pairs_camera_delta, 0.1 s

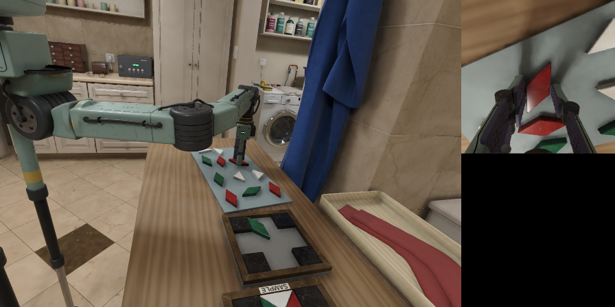R 34 18 930, -10 91 40, -1 40 -92, 36. Base. Camera 422, 10 -91 -40

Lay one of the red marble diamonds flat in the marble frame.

position x=+0 y=+0 z=+0 grip=-9
